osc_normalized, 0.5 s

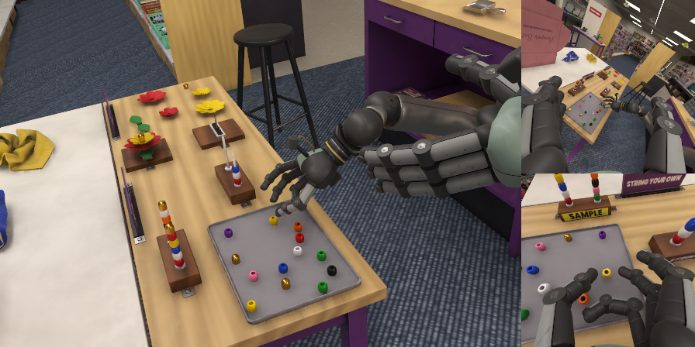R 679 -219 53, 77 21 -60, 29 -96 3, 30, tips 0 -25 145, 23 49 147, 0 23 146, -23 -22 98. L 475 172 433, 70 -70 -15, -61 -68 41, 126, tips 0 76 145, 23 -74 147, 0 -74 147, -23 -74 147. Base. Camera 571 630 668, 14 -84 -53, -99 -8 -12

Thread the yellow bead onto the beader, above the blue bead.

[0.012, 0.017, -0.032, 0.000, -0.002, 0.012, 0.53, 0.000, 0.000, 0.000, 0.000, 0.000, 0.000, 0.000, 0.000, 0.000, 0.000, 0.000, 0.000, 0.000, 0.000, 0.000, 0.000, 0.000, 0.000, -1.00, 0.000, 0.000, 0.000, 0.000, 0.000, 0.000, 0.000, 0.000, 0.000, 0.000, 0.000, 0.000, 0.000, 0.000, 0.000]
